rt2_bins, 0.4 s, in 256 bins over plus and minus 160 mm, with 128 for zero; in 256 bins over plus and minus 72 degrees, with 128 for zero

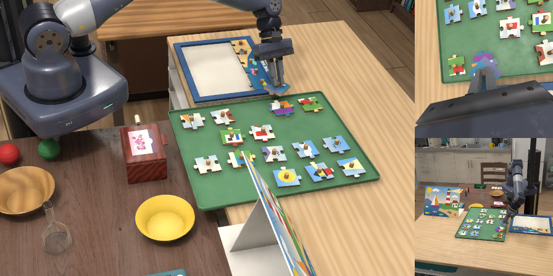R 369 563 86, 49 -16 -86, -32 -95 -1, 11. Base. Camera 1191 -485 1011, -55 51 -66, 66 75 3

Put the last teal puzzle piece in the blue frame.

0 64 116 121 127 128 81 255 128 128 128
